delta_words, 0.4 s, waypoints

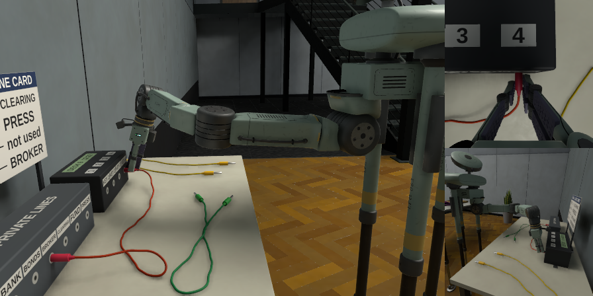R -313 352 1160, -32 95 0, 0 0 100, 14. Base. Camera 417, -1 25 97, 100 2 0

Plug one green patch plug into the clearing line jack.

R right 0 tipaway 0 open 18 B500500500
